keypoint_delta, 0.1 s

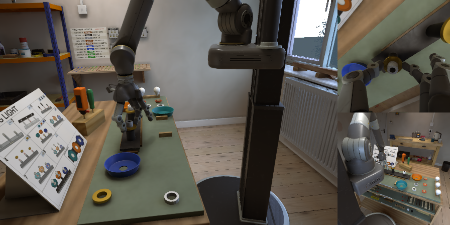R -171 363 840, 0 100 0, 54 0 84, 46, tips 0 -38 175, 30 101 174, 0 31 177, -30 100 175. Base. Camera 476, -1 35 94, 100 3 0

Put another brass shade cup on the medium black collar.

R500502500507500511492499488t500501499i500500500m500498500r500500500 B500500500
